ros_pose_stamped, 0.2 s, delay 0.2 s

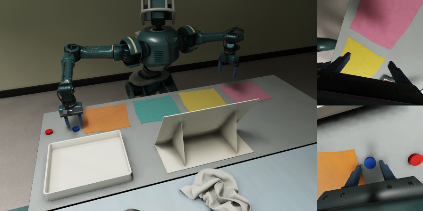R 218 -643 33, 0 0 -100, -25 -97 0, 53. L 398 250 170, -1 0 -100, 100 -1 -1, 110. Base. Camera 1371 -813 807, -73 43 -53, 52 85 -2
right_pose: {position: {x: 0.2181, y: -0.6429, z: 0.0327}, orientation: {x: -0.992, y: 0.124, z: 0.002, w: 0.002}}
right_gripper: {position: 0.0525}
left_pose: {position: {x: 0.3985, y: 0.2500, z: 0.1697}, orientation: {x: -0.709, y: -0.705, z: 0.001, w: 0.003}}
left_gripper: {position: 0.1100}
base: {forward: 0.0000, left: 0.0000, turn_left: 0.000}

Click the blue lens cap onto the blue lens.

right_pose: {position: {x: 0.2177, y: -0.6430, z: 0.0136}, orientation: {x: -0.992, y: 0.124, z: 0.002, w: 0.002}}
left_pose: {position: {x: 0.3986, y: 0.2498, z: 0.1696}, orientation: {x: -0.709, y: -0.705, z: 0.001, w: 0.003}}
base: {forward: 0.0000, left: 0.0001, turn_left: 0.000}
